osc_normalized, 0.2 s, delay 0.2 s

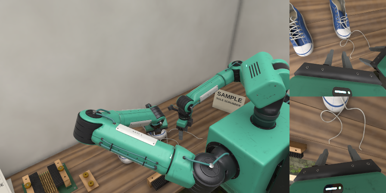R 462 -55 114, -3 1 -100, 43 -90 -3, 67. L 520 93 171, 32 -27 -91, -44 -89 11, 29. Base. Camera -200 650 1073, 67 -46 -59, -58 -81 -3

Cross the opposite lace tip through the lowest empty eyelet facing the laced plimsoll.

[-0.080, 0.095, -0.177, -0.031, 0.010, -0.064, -0.21, 0.059, 0.203, 0.075, -0.007, -0.088, -0.192, 0.48, 0.000, 0.000, 0.000]
